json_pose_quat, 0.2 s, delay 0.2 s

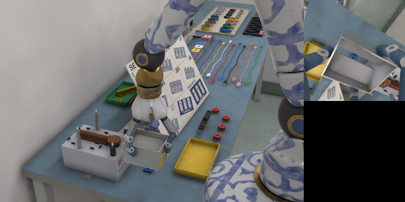R 413 31 152, 0 -1 -100, 98 21 0, 85, tips 0 -48 146, 45 25 147, -45 26 147. Base. Camera -33 666 714, 50 -72 -49, -82 -57 0
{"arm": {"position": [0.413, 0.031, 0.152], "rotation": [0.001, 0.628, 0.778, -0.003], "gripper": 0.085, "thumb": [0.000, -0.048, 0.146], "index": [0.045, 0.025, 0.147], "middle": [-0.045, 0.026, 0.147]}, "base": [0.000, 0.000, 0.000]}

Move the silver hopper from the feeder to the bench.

{"arm": {"position": [0.412, 0.031, 0.066], "rotation": [0.002, 0.628, 0.778, -0.003], "gripper": 0.071, "thumb": [0.000, -0.039, 0.145], "index": [0.020, 0.018, 0.143], "middle": [-0.020, 0.018, 0.143]}}
